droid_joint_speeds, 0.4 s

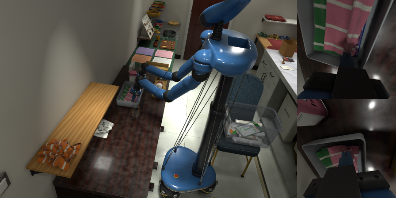R joints 6 27 73 3 -87 76, 646 -267 60, 23 3 -97, -97 -13 -23, 2. L joints -26 30 67 -7 -87 -58, 613 -10 59, 22 3 -97, -97 -12 -23, 2. Torso joints 789. Base. Camera 88 1585 1247, 19 -80 -57, -96 -28 7

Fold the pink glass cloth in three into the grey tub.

[-0.01, 0.15, 0.08, 0.05, -0.06, 0.04, 0.98, 0.04, 0.13, 0.11, -0.09, -0.08, -0.07, 0.97, 0.000, 0.000, 0.000, 0.000]
